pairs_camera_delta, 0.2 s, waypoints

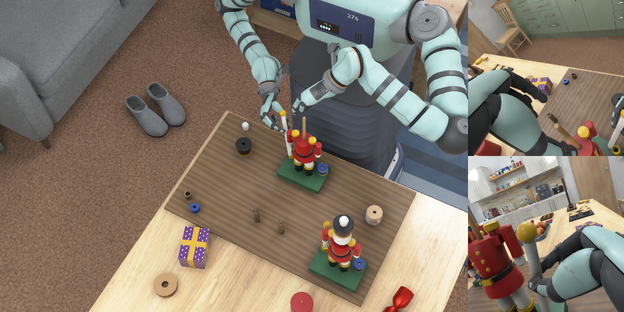R 146 -82 1913, 65 75 -12, -71 55 -44, 1, tips 13 30 104, 14 49 105, 5 38 53. L 189 -130 1707, -4 31 95, 86 -48 20, 42, tips 13 -2 105, 13 -76 105, 5 -36 62. Base. Camera 1755, -9 -51 -85

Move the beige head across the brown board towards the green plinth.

R: position x=+4 y=+4 z=-7 rotation rx=+5.2 ry=-2.5 rz=-0.2 grip=-1 thumb thumb_x=+2 thumb_y=+10 thumb_z=-3 index index_x=+1 index_y=-9 index_z=-4 middle middle_x=+0 middle_y=+0 middle_z=+0 | L: position x=+37 y=+44 z=-8 rotation rx=+1.9 ry=+2.9 rz=+5.1 thumb thumb_x=+0 thumb_y=+0 thumb_z=+0 middle middle_x=+0 middle_y=-1 middle_z=+0 | base forward=+0 left=+0 turn_left=+0.0
